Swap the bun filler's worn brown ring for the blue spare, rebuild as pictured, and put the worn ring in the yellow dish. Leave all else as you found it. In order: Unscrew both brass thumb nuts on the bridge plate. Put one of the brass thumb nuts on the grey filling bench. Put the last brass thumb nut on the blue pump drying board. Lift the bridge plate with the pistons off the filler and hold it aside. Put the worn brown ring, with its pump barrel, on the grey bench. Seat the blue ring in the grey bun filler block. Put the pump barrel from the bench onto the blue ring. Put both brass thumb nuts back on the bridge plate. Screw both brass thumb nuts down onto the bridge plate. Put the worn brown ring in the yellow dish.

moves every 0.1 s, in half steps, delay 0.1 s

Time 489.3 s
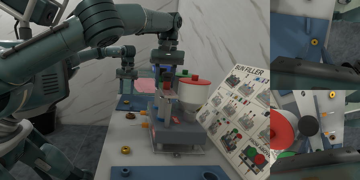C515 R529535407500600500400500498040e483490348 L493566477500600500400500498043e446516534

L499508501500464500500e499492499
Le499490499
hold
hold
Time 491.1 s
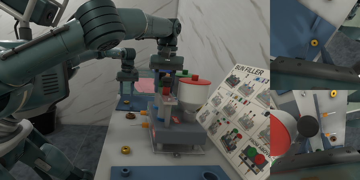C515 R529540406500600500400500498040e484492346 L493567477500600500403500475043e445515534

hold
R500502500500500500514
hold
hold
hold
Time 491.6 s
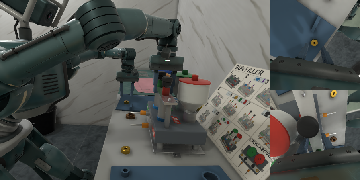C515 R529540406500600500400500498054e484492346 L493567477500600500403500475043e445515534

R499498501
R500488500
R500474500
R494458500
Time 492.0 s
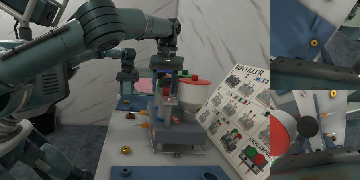C515 R529539406500600500400500498054e483491347 L493567477500600500403500475043e445515534

R485450498
R461464489
R439484482500494500500
R417502473500472500500
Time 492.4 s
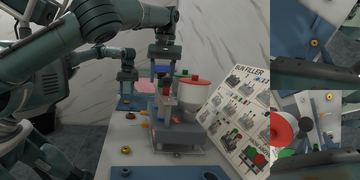C515 R522530405500600500400500497054e480486342 L493567477500600500403500476043e445515534

R410518462501446501489
R422540446501420501500e486516413
R444562435501404501500e491536412
R463578426501398501500e495554413
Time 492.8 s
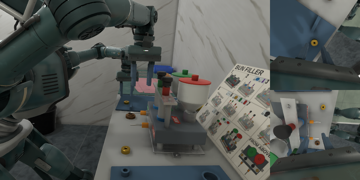C515 R505536396501600500412501452043e477489323 L493567477500600500403500476043e445516534

R476584422500398503500
R480588421499400501500
R484586428500400500500
R487580447500398500500e483554448
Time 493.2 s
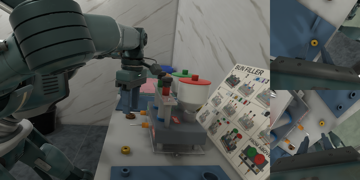C515 R500555379500600501470501405043e474504305 L493567477500600500403500475043e445515534

R491570465499402501500e489542467
R497548484499418501500e498530486
R500530494499438501500e503518497
R500514500500466500500
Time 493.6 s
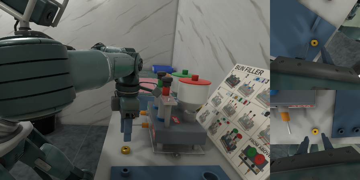C515 R498568372500600500536500407043e473511301 L493567477500600500403500475043e445515534

hold
hold
hold
hold
R500508500 L501508499
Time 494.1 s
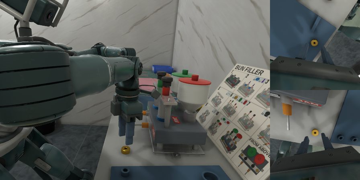C515 R498570372500600500544500410043e473512301 L493567477500600500403500475043e445515534

R500518500 L503518500
R503532500 L503532500
R503540500 L501540501
R500536500 L501536501
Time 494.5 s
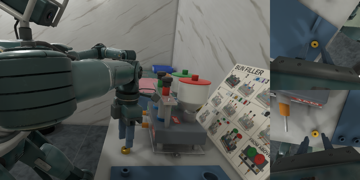C515 R499575372500600500544500410043e474515301 L494573477500600500403500475043e446517534

R500522500 L500522500
R500510500 L500510500
L500504500
hold
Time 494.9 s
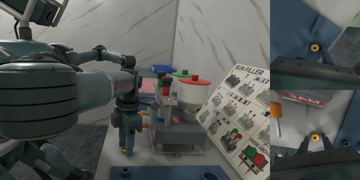C515 R499579372500600500544500410043e474516301 L494577477500600500403500475043e446518534

R500500500500500500476 L500500500500500500476
hold
hold
hold
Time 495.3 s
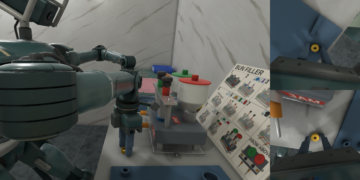C515 R499579372500600500544500410029e474516301 L494577477500600500403500475028e446518534

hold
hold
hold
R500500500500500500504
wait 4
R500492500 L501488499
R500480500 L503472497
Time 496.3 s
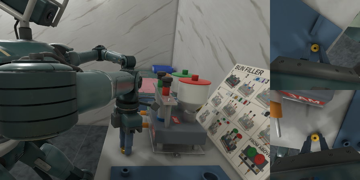C515 R499579372500600500544500410027e474516301 L494577477500600500403500475026e446518534

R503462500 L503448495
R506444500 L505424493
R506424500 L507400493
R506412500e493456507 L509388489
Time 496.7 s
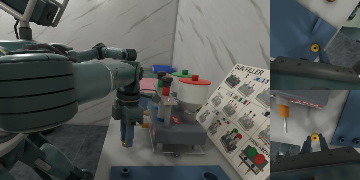C515 R499569372500600500544500410027e473511301 L495563476500600500403500475028e447513533

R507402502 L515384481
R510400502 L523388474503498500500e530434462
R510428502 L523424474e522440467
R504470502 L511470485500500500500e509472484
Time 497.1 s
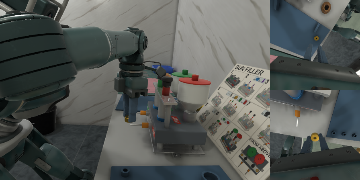C515 R501548373500600501544501410027e472502304 L498538471500600501403500475019e453501526

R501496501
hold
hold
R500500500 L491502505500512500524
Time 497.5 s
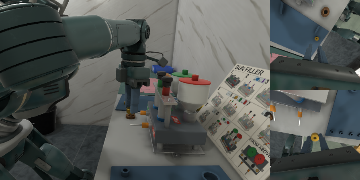C515 R501546373500600500544500410027e472502304 L499537470500600500403500475019e453501526

L484506512500524500500
L476524519499534501500
L475548520499538501500
L482580513499526501500
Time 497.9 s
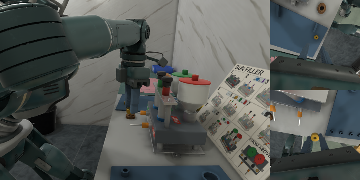C515 R501546373500600500544500410027e472502304 L495541473500600500400500495043e449505530

L493600504500510500500
L499602501
L500588500
L500560500e498514504
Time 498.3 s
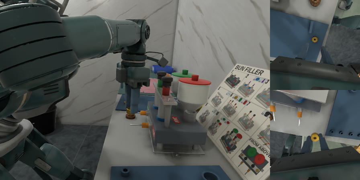C515 R501546373500600500544500410027e472502304 L494561475500600500400500503043e448514533

L500534500
L500514500
L500504500
hold
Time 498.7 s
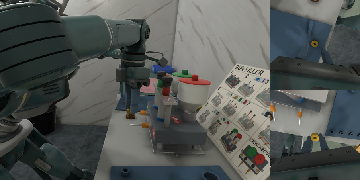C515 R501546373500600500544500410027e472502304 L494568475500600500400500503043e448514533

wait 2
L500508500
L501518501
L500530503
L500536503
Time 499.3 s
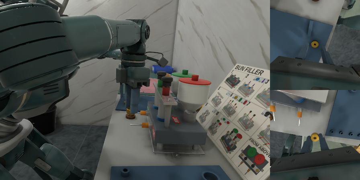C515 R501546373500600500544500410027e472502304 L494571475500600500400500503043e448516533

L501532501
L500522500
hold
hold
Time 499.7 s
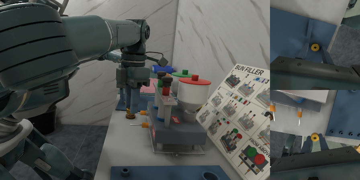C515 R501546373500600500544500410027e472502304 L494577475500600500400500503043e448517533

L500500500500502500476
hold
hold
hold
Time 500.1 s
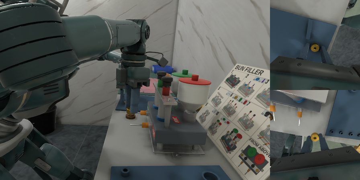C515 R501546373500600500544500410027e472502304 L494577475500600500400500503030e448517533

hold
hold
hold
L500500500500500500504
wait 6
R500496500 L500488500
R501490501 L501474499
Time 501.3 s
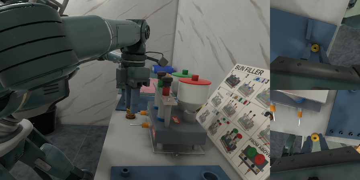C515 R501546373500600500544500410027e472502304 L494577475500600500400500503026e448517533

R503482500 L504450496
R506474500 L506428495
R511466501 L509402492500498500500e506460489
R515458502 L509388489
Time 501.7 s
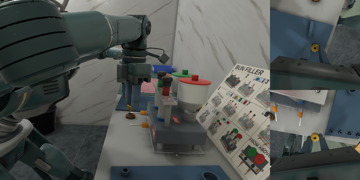C515 R502541373500600500544501410027e472500305 L495564474500600500400500503026e449512532

R524454506 L514384485500498500500
R534450508 L521386476500496500500
R545454508 L536398460500492500500
R553460509 L548414443500488500500e546428435
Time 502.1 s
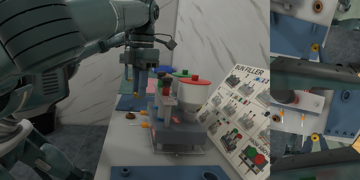C515 R508531374500600500544501410027e474496311 L499539469500600500400500501026e455501524

R559470509499502499500 L562438428500484500500e548426419
R559480512 L571458418501480499500e550432406
R553488511 L577478412501480499500e554452401
R548494508 L577490412500480497500e554474401
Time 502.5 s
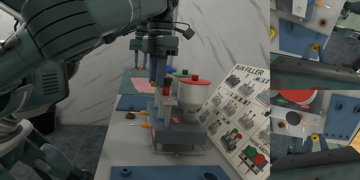C515 R521525377500600500544500410027e479494320 L513526453499600500401499488026e466486504

R538498506500502500500 L568498423499482499500e547492412
R528498504 L554498438499484499500
R520498504 L538500455499488499500
R511498503 L523502474499494499500
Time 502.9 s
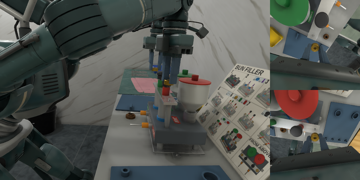C515 R529524378500600500543500410027e481494325 L526524437500600500403500475026e475485487

L512502489
L503500497
hold
hold
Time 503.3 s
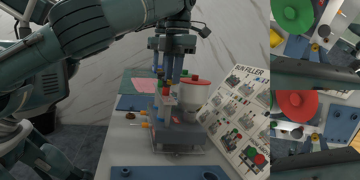C515 R529524378500600500543500410027e481494326 L528525435500600499403500474026e475486485

hold
R500510500 L500510503
R499528499 L500526503
R499540499 L501538501
R500542500 L500540500
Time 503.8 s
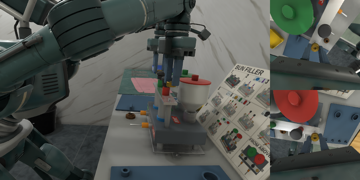C515 R529528378500600500543500410027e481496324 L528528435500600499403500474026e476487487

R500534500 L500534500
R500524500 L500524500
R499516501 L500516500
R499512501 L500512500
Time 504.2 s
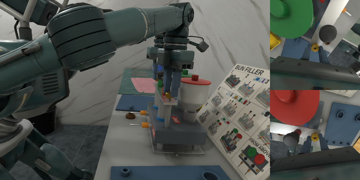C515 R529535378500600500543500410027e482499322 L528535435500600499404500474026e477490488

R500508500500520500500 L500508500500520500500
R500504500500556500500 L499504499500556500500
R500502500500584500500 L499504499500582500500
R500502500499592499500 L500502500500592503500
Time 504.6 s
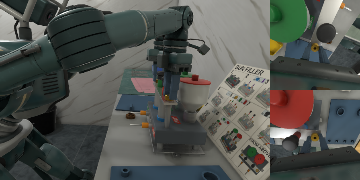C515 R529536378500600500517500401027e482499322 L528536435500600500400500500026e478491489

R500502500499594499500 L500502500500594503500
R500502497500592500500 L500500500499594501500
R500502497500592500500 L501500499499592501500
R500500497499592501500 L501500499501590501500
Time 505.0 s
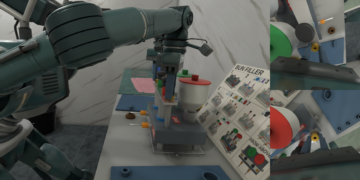C515 R529536378500600501449501414027e481497322 L528536435500600499424501565026e479495490

R501500499500590500500 L501500499500590500500
R501500499499592499500 L501500499499590501500
R500500497497592500500 L501500499499590501500
R499500499499592499500 L500500500499592501500
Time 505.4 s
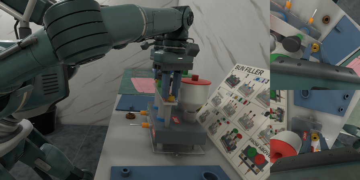C515 R529536378500600501406500466027e480496322 L528536435500600500482500598026e480498490

R499500499500592500500 L499500499499590501500
R499500499500592500500 L500500497499590501500
R500500500500590500500 L500500497499592501500
R500500500500590500500 L499498499499592501500
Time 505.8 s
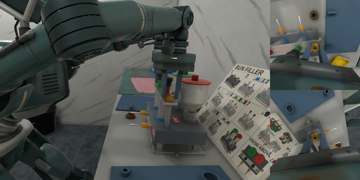C515 R529536378500600501406500534027e479494323 L528536435500600500549500587026e481500490

R500500500500592500500 L499498499499590501500
R500500500500592500500 L499498499499590501500
R500500500499592499500 L499498499500590503500
R500500500499592499500 L499498499500592503500
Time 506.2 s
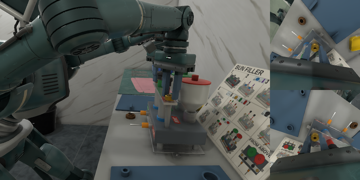C515 R530536378500600501450499586027e478491323 L528536435501600500593499537026e482502490

R500500500499592499500 L500498497500592503500
R500500500499592499500 L499498499500592503500
R500500500500590500500 L499500499499590501500
R499500501500592500500 L499500499499590501500
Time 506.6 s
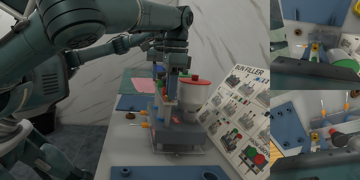C515 R530536378501600501517499599027e477489324 L528536435502600500595498469026e483504491

R499500501500590500500 L499500499500590503500
R499500501500590500500 L499500499501592501500
R500500500500592500500 L499500499501592501500
R500500500500590500500 L499500499500590503500
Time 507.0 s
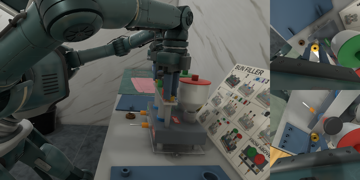C515 R530536378501600501576499565027e476486325 L528536435502600499554498416026e483506491

R500500500500592500500 L500500500500590503500
R500500500499592499500 L500500500500590500500
R500500500497592500500 L500500500500592500500
R500500500500576500500 L499500499499576501500
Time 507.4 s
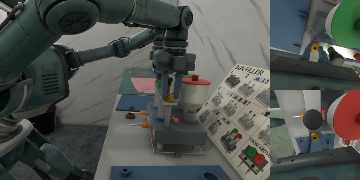C515 R530536378501600500600499501027e474483327 L528536435501600498488498401026e484508490

R500500500500540500500 L500500500499540501500
hold
R500500500500502500500
hold
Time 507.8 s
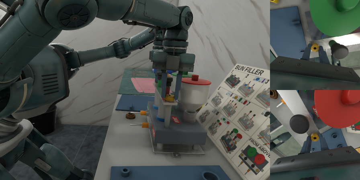C515 R530536378501600500597499475027e474482327 L528536435501600498462498407026e484508490

hold
R500500500500450500510 L499500499500452500510e487460504
R500500500500400500507 L500500500501402501507e474434507
R500500500500382503500 L499498501499382501500
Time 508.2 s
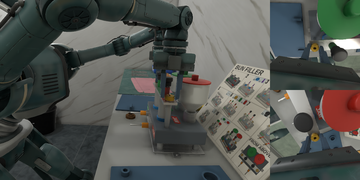C515 R529536378501600500599499511033e475484326 L528536435501600499498499400033e481501491

R500500500500384503500 L499498501499382501500e490476501
R503500500501382501500 L500502503500382500500
R501500499500380500500 L500500500500382500500
R500500500500382500500e506514495 L500500500500384500500
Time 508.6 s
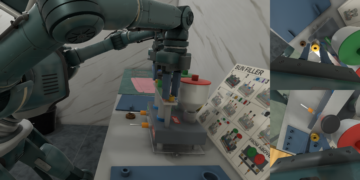C515 R530536378501600500554500584034e477489324 L528536435501600498576498435033e479497491

R499500501499382501500 L501500501500382500500
R500500500500380503500 L500498500500382500500e492480497
R501500499501382501500 L500498500501384499500
R500500500501382501500 L500500500501382499500
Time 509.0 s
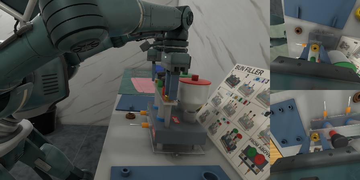C515 R530536378500600500467500595034e479493323 L528536435501600499598499518033e478493490

R499500499500382500500 L497500500500384500500
R500500500500380500500 L499500501500382500500e490478495
R500500500500382503500 L500500500501382499500
R500500500500382503500 L500500500501384499500
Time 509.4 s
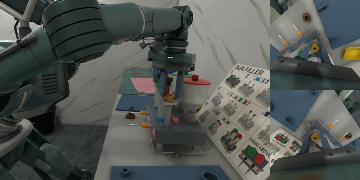C515 R529536378500600500406500534034e481496322 L528536436501600499549500587033e476489489

R500502500500380500500e504510499 L500500500501382499500
R500500500500384500500 L499498501501384499500
R500500500501382501500 L499498501501382499500
R500500500500382503500 L500500500501382499500
